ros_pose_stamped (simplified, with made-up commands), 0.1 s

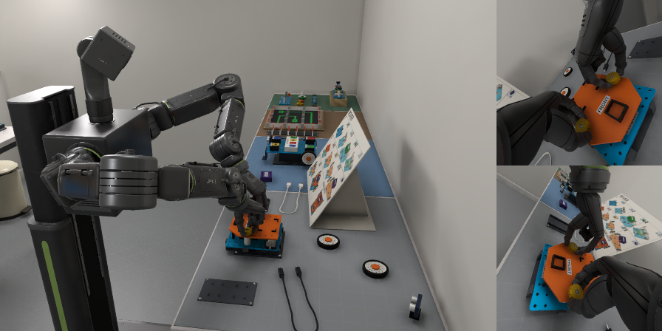R 449 -53 72, -1 -1 -100, 52 85 -1, 18, tips 11 24 104, 20 55 105, 6 55 105, -8 33 52, -17 33 47. L 448 53 72, 0 0 -100, -93 36 0, 18, tips 14 -24 104, 20 -55 105, 4 -55 105, -8 -33 52, -18 -34 46. Base. Camera 606 -979 645, -15 91 -38, 99 16 -1
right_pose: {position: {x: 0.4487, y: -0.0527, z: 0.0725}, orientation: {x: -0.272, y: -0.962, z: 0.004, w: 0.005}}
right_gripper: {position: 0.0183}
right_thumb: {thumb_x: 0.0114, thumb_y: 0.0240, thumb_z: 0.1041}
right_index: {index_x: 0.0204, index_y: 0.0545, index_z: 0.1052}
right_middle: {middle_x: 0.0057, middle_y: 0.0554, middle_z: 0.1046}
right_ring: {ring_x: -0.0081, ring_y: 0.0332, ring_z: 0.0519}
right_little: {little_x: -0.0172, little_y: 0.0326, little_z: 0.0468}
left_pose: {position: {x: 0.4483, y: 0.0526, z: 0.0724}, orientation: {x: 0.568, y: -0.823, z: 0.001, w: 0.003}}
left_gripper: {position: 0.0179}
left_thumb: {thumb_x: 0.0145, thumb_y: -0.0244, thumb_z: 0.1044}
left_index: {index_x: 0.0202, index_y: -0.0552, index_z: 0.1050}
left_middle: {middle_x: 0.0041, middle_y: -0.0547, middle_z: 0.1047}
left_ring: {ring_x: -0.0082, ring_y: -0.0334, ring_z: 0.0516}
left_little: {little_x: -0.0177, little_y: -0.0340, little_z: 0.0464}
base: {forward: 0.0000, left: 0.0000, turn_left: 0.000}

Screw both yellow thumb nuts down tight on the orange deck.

right_pose: {position: {x: 0.4490, y: -0.0522, z: 0.0729}, orientation: {x: -0.367, y: -0.930, z: 0.005, w: 0.002}}
right_gripper: {position: 0.0030}
right_thumb: {thumb_x: 0.0154, thumb_y: 0.0480, thumb_z: 0.0951}
right_index: {index_x: 0.0186, index_y: 0.0430, index_z: 0.1014}
right_middle: {middle_x: 0.0047, middle_y: 0.0443, middle_z: 0.1006}
right_ring: {ring_x: -0.0081, ring_y: 0.0333, ring_z: 0.0499}
right_little: {little_x: -0.0172, little_y: 0.0325, little_z: 0.0454}
left_pose: {position: {x: 0.4480, y: 0.0522, z: 0.0728}, orientation: {x: 0.482, y: -0.876, z: 0.004, w: 0.002}}
left_gripper: {position: 0.0028}
left_thumb: {thumb_x: 0.0145, thumb_y: -0.0494, thumb_z: 0.0944}
left_index: {index_x: 0.0182, index_y: -0.0422, index_z: 0.1010}
left_middle: {middle_x: 0.0051, middle_y: -0.0437, middle_z: 0.1007}
left_ring: {ring_x: -0.0082, ring_y: -0.0334, ring_z: 0.0496}
left_little: {little_x: -0.0177, little_y: -0.0335, little_z: 0.0455}
base: {forward: 0.0000, left: 0.0001, turn_left: 0.000}
